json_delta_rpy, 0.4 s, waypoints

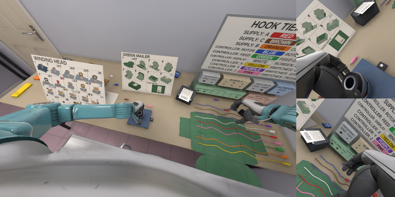R 420 -352 222, 0 0 -100, 100 0 0, 57, tips 15 11 124, 24 83 125, 6 83 125. L 384 150 78, 0 1 -100, -98 19 0, 40, tips 21 -19 124, 24 -76 125, 5 -74 125. Base. Head 14 55. Camera 105 18 667, 56 14 -82, 24 -97 0

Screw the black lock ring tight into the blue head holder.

{"right": {"position": {"x": 0.0, "y": -0.2, "z": -0.1}, "thumb": {"thumb_x": 0.2, "thumb_y": -0.2, "thumb_z": 0.0}, "index": {"index_x": -0.1, "index_y": 0.6, "index_z": 0.4}, "middle": {"middle_x": 0.0, "middle_y": 0.9, "middle_z": 0.0}}, "left": {"position": {"x": -0.4, "y": -1.2, "z": 1.0}, "rotation": {"roll": -0.6, "pitch": 0.2, "yaw": -27.1}, "grip": 0.24, "thumb": {"thumb_x": -8.8, "thumb_y": -23.6, "thumb_z": -6.0}, "index": {"index_x": -0.9, "index_y": 11.9, "index_z": -2.1}, "middle": {"middle_x": 1.0, "middle_y": 8.1, "middle_z": -2.1}}, "base": {"forward": 0.0, "left": -0.2, "turn_left": 0.0}}
